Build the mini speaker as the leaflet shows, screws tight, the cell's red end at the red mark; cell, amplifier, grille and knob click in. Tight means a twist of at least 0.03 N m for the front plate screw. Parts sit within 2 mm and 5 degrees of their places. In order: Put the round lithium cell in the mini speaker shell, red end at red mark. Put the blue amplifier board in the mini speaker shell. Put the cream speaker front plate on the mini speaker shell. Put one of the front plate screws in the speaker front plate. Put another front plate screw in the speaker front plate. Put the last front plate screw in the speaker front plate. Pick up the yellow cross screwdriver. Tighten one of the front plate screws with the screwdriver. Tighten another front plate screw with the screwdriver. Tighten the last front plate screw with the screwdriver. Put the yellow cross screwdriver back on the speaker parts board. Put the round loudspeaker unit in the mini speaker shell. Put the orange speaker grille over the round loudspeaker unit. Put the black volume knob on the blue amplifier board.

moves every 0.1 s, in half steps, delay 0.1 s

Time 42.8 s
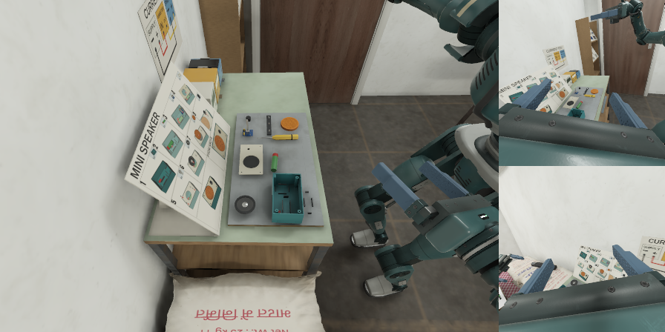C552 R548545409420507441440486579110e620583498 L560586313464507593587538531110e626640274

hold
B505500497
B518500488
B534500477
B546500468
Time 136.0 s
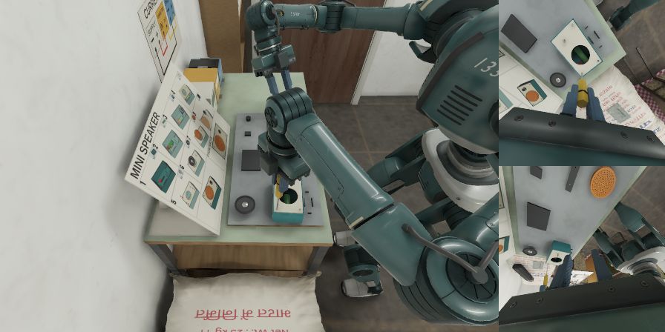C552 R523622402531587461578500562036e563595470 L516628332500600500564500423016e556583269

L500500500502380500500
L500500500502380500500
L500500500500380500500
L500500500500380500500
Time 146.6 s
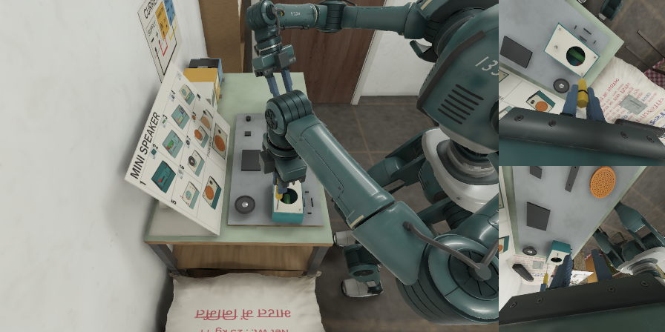C552 R523622402531587461578500562036e563594470 L516629332500600500532500405016e556582268

L500510502500550500500
L500510500500596500500
L500510500502616500500
L500510500500614500500
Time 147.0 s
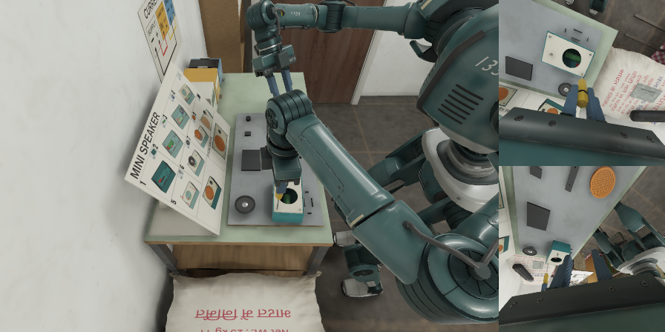C552 R523622402531587461578500562036e563594470 L516629332500600499498499400016e556582268

L500510500500574500500
L500510500500530500500
hold
hold
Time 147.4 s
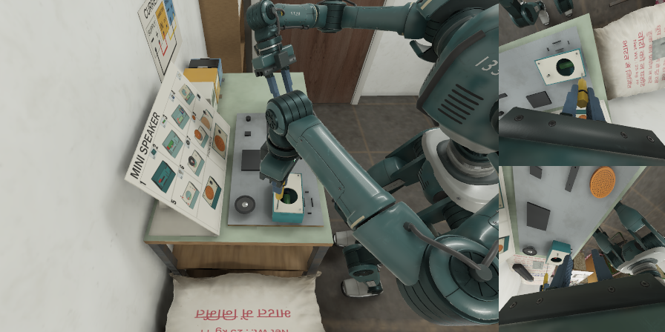C552 R523622402530587461578500562036e563594470 L516629332500600500447500415016e556582268

L500506500500492500500
L500500500500484500500
L500488500500486500500
L500478500502490500500
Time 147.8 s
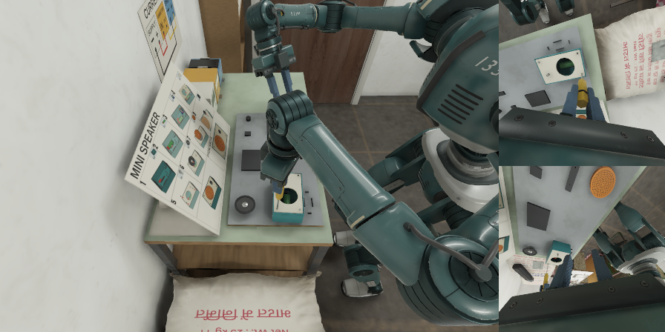C552 R523622402531587461578500562036e563594470 L516629332500600500453500412016e556582268

L502478502502474500500
L504488499500450498500
L508494499500426498500
L508494501500410500500
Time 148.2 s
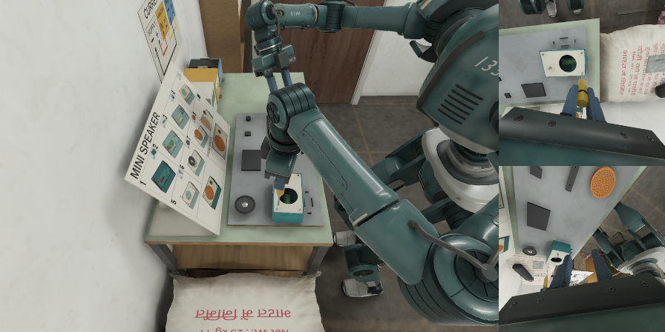C552 R523622402531587461578500562036e563594470 L517625332500600500478500402016e556581268

Re500500502 L510494500500402500500e503492495
L510496498500398500500e503490495
L510496498502396500500
L510496498502398500500
